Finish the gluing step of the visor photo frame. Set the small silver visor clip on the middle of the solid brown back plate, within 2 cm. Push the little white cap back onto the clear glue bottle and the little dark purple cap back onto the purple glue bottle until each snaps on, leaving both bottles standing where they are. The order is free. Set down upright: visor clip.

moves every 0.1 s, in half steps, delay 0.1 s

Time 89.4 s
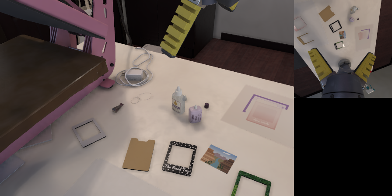C539 R516540338502595531576479561088e560476312

hold
R500504502500504502500
R502508506500510504500
R505516514499522510500
R508526523497536516500
R512534529497548520500
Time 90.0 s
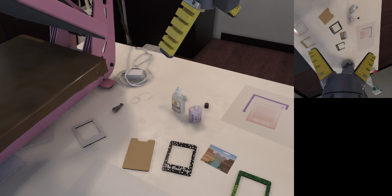C539 R517543340500595530584484551088e560477313

R510536531497556522500
R512536529495558522500
R510534529495558522500
R510532527495560522500
R510532527493560522500
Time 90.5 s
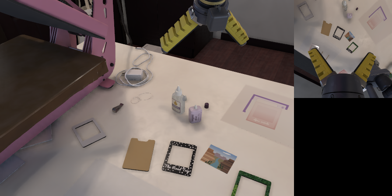C539 R519552349496596527600504502088e561480319

R510532525493560522500
R508530525493560522500
R510530525491558519500
R508530525491558519500
R508528523491560519500
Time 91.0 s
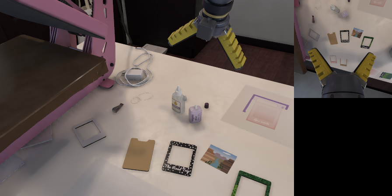C539 R522561356490597523583520448088e562484324

R508528523491560519460
R508528525489560517460
R508528523487560517460
R508526523487560517460
R509526521487560517476
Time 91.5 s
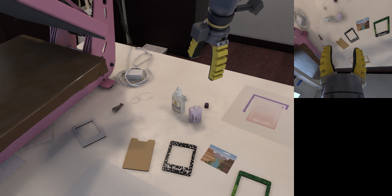C539 R524568362485597519537523410045e562488330

R509526521487560515500
R509526521487560515500
R506528522485560515500
R506526522485558515500
R509524521485558513500
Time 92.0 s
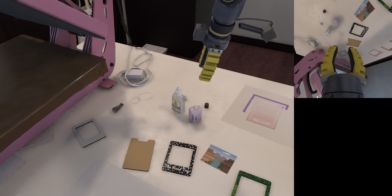C539 R526576368480597515479511403029e562492337

R509526521483560513500
R506528522481560513500
R506528522481558513500
R508526523483558513500
R508524523483560513500
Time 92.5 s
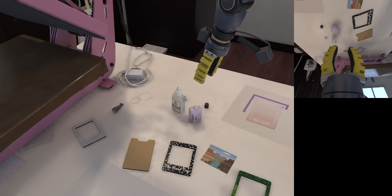C539 R528583374476596511431490429029e563498345

R508526523479560511500
R509526521479558511500
R506526522479558511500
R506526524479558509500
R508526523477558508500
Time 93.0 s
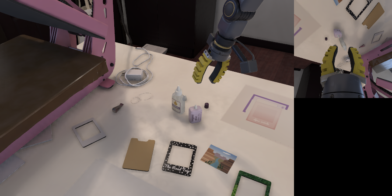C539 R530591381470595507405471486029e565505354

R508528523477558508500
R508530523477558508500
R508530525475558508500
R508530525476558506500
R510530527476558506500
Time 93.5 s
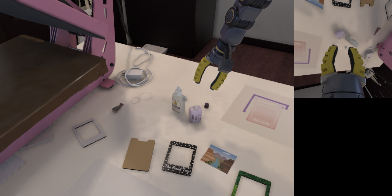C539 R533598387466594503414468539029e567512360

R508530527476556506500
R508532527474556506500
R510536527472556504500
R510534529472558504500
R508536527474556504500
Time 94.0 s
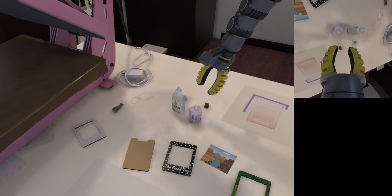C539 R535607395462592498449480584029e569521369

R507542520474554502500
R505536514478546503500
R504530506484532503500
R502520502490520501500
R500508500
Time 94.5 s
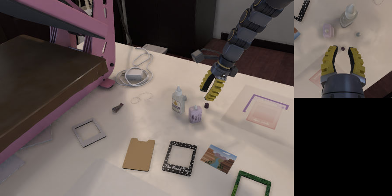C539 R537617399458591496487499599029e572532375

R498502500
R498500500500500500500
hold
hold
R502510500
R502522502
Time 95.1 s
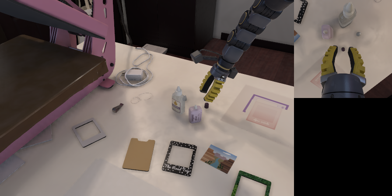C539 R536617399458591496490500599029e571533375

R502540504
R504550506
R504546504
R502532504
R500522502
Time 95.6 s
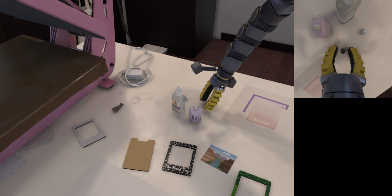C539 R537627400458591496490500599029e571541377

R500514500
R500514498
hold
hold
R500506498
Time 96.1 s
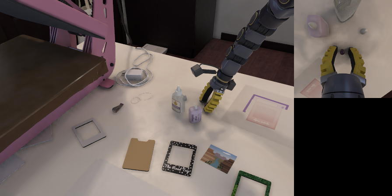C539 R537629400458590496490499599030e571543378

R498498498500500500490
R498498498
R498498498498500500490
R500498500500500500477
hold
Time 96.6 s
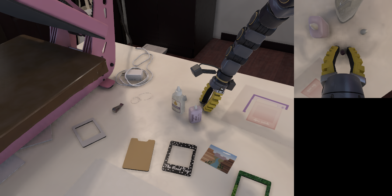C539 R537628400458591496490500599020e571543377

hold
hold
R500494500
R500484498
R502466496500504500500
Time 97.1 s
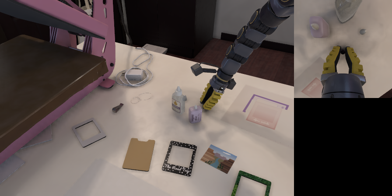C539 R537627400458591496490499599007e571542377

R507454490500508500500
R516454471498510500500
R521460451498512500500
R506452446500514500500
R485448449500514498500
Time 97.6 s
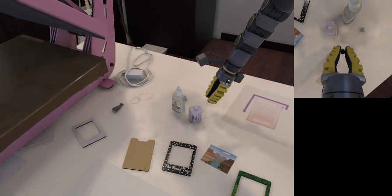C539 R540617394457590499497500600007e575530372

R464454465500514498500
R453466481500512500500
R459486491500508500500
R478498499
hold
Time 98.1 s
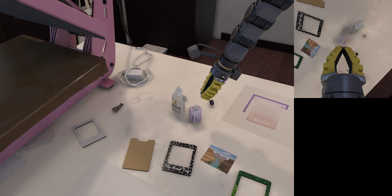C539 R532607386458591504509499600000e568519363

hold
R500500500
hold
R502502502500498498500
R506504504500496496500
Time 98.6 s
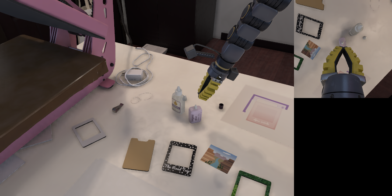C539 R531607386458591504509499600000e567519363

R512506507499490492528
R515510509499482486500
R519512513501476480500
R521512513502472476500
R521512515502470474500
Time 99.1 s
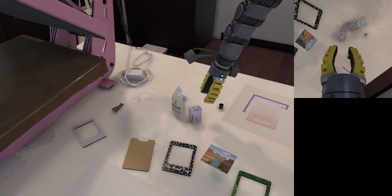C539 R534609388470595499493499600030e564521364

R521514513504468474500
R519512513506468474500
R519512511506470474500
R517512513510470477500
R519512511510468477500
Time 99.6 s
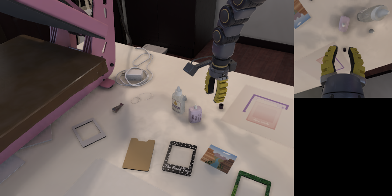C539 R539613391494600498464500593030e558525364

R517510513512468477500
R517510513514468477500
R517512511513470479500
R517516511513470479500
R515518509515470481500
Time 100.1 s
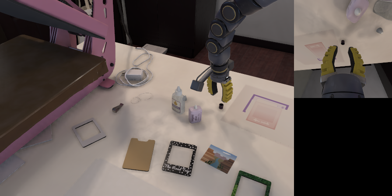C539 R544616394514598512438500579030e554530360

R512520505517470481500
R510522505515474485500
R504520502511482491500
R500512500506490494500
R500506500504494496500
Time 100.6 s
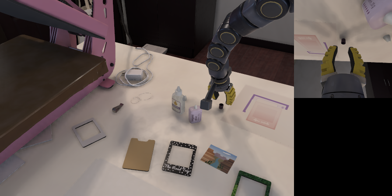C539 R546621396523593528422500563030e550536355

R500502500
hold
hold
R498510498
R498522498
R498528498
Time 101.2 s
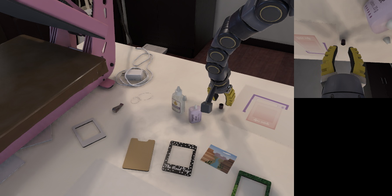C539 R546623395523593530421500561030e550538354

R500528500
R500522500
R500514500
R500506500
hold
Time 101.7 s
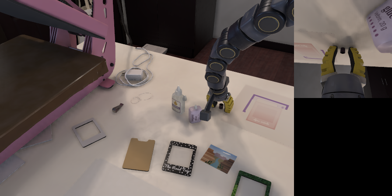C539 R546629395523593530421500562030e551543356

R500502500500500500476
hold
hold
hold
hold
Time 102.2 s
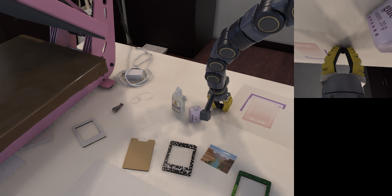C539 R546629395523593530421500562011e551543356

R500500500498500502500
R500494500494500504497
R500492498487502509500
R500490498481504515500
R502492500477506520500
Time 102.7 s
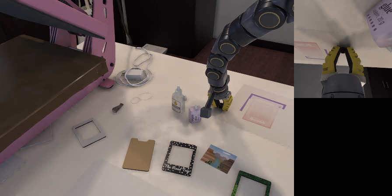C539 R546628395520595525422500562010e552541358

R502494502474506524500
R504496502472506524500
R508498505472506524500
R508500505472506524500
R506500504472504524500
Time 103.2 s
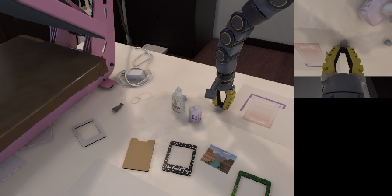C539 R547626396501600501425500566010e561538369

R506498504472504526500
R508498507474506526500
R508500505474506524500
R506500504474506526500
R508498505474506526500
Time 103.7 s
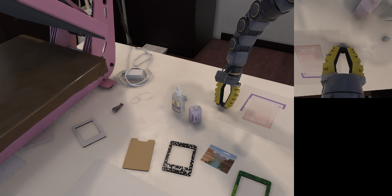C539 R549626397477594476428500570010e576542380

R508500505474506526500e558546528
R504502506474506526500
R504502504474506526500
R504506502476506526500
R502508502478506527500
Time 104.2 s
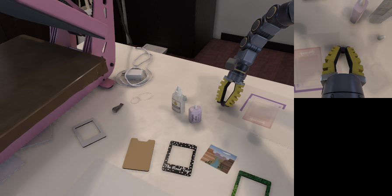C539 R551626399454577457432500574010e590555387

R502510500478506525500
R498510502483506521500
R498510502487504515500
R500510498491500509522
hold
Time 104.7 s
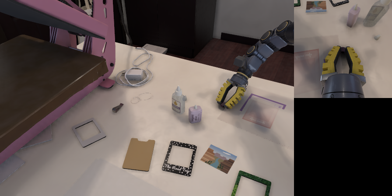C539 R552628399438558447436500576010e598571389

hold
hold
R500502500
hold
hold
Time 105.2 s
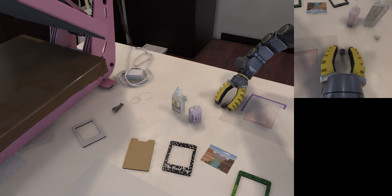C539 R552629399437556447435500576030e599574389

hold
R500498500502500498500
R498494498507500492500
R498492498513500487500
R498492500519500479500
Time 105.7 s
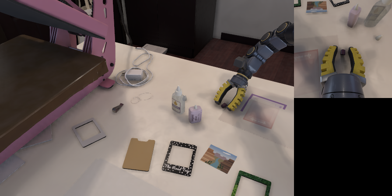C539 R551628399439560448436500576030e598571389

R498496498524498472500
R500494496528496466500
R500494496531496464500
R500494498531498464500
R498494498531498464500
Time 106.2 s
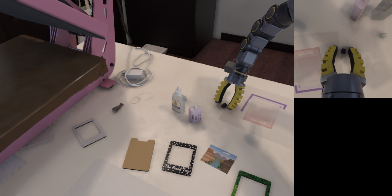C539 R551627398461585466434500575030e587551386

R500494498531498464500
R500496498531498464500
R500494500533498464500
R498496498533496464500
R498492500533496464500
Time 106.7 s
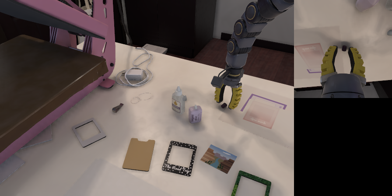C539 R551626398492599493433500574030e570538375

R498494498531498464500
R498496498531498464500
R498496498530498466500
R500494500530498470500
R500494500524500478500
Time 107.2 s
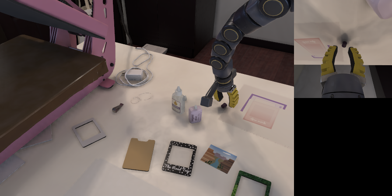C539 R550624397524594522431501572030e554538361

R498496500517500483500
R498498500509500491500e483506489
Re486498497
hold
R500500498500500498500
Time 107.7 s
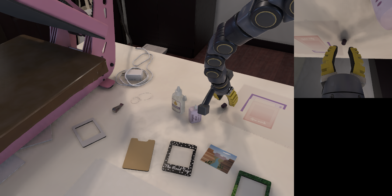C539 R549623397533588533431500572030e549541355

R500500498
R502500500500500500500
hold
R498506500500504500500
R496512500500506500500
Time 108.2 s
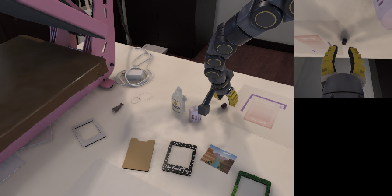C539 R549623397534588533431500572030e549541355

R496518500
R496522502500502500500
R498520502
R500514500
hold
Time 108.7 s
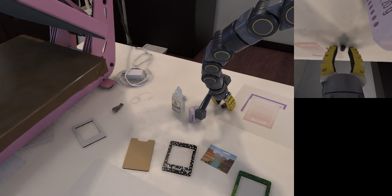C539 R549628397535588532433500574030e549545357

hold
R500502500500500500470
hold
hold
hold
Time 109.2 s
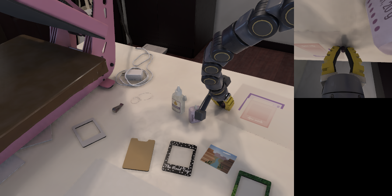C539 R548629397535588532433500574012e549546358

R502502498
R502496500498500502500
R502488500496502504500
R502480500491504511500
R500476498485506519500
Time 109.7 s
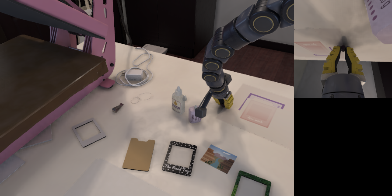C539 R549627397533590529434500575006e549544358

R498474500480508525500
R494478498476508528500
R492482495476508530500
R490482495478508531500
R488482495478508529500
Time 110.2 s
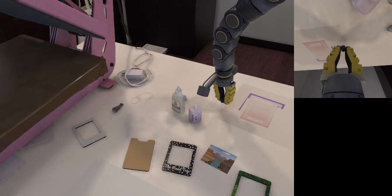C539 R548621396511599508439500579006e555534364

R488484493478508529500
R486486493480508531500
R488486493480508531500
R488486493480508531500
R488486493480508531500
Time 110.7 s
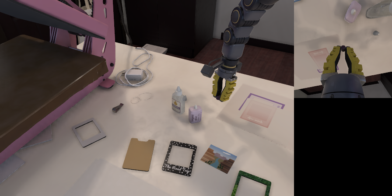C539 R545616395483598489445500584006e566529372

R488486493480508531500
R488486493482508533500
R486486493482508533500
R488486495482508531500
R488484493482508533500
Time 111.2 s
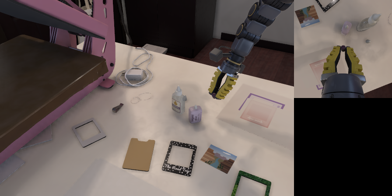C539 R542613393454585475452500588006e577531377

R486484493484508533500
R488486493484508533500
R489490491484508533500
R490496493486508533500
R492500495486508531500
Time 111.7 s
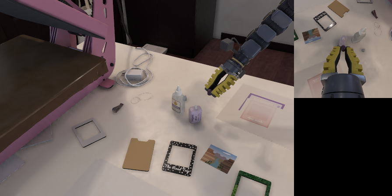C539 R539609391427560468459500591006e588540381

R494506500488506523500
R498510500493504516500
R500508500497502510500
hold
hold
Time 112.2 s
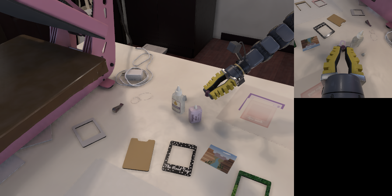C539 R538611391418547467462500593006e591547382

hold
R490502495
R481508491
R469512486
R465514486
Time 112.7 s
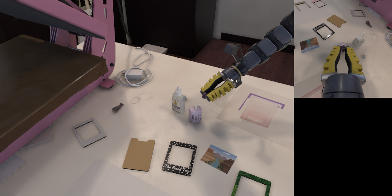C539 R534612389418547467462500593006e588548381

R471516488
R480518493
R490518495
R498516498500500500522
hold
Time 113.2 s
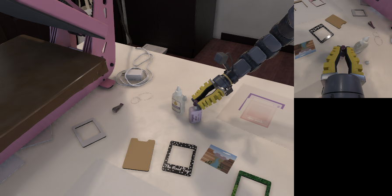C539 R530616387418547467462500593006e583551380

R500502500
hold
hold
R500494500
R500488500500500496500
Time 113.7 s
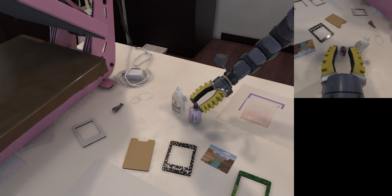C539 R530616387418547467462500593030e583552380

R498490500505500488500
R496494498507500478500
R494494496510500473500
R494494496512500471500
R496496498512500469500
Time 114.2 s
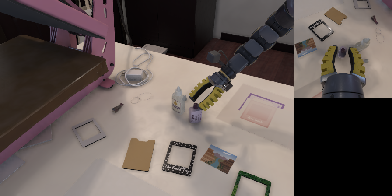C539 R529614387427562471463500593030e580544379

R496496498512500469500
R496494498512500469500
R496496498512500469500
R494494498512500471500
R494494500512500473500
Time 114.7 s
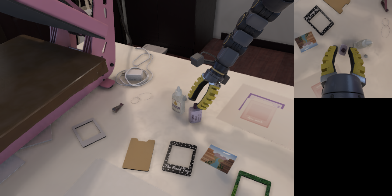C539 R527613386448583479463501593030e570532374

R496496500509500479500
R498498500507500486500
R498498500503500492500
hold
hold
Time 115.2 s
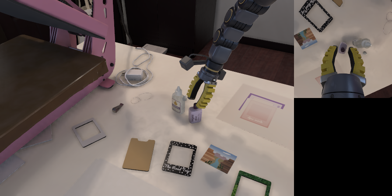C539 R526612386461591484463500593030e562527369

hold
R498506500
R496512500
R498516498
R500514498
R500512500
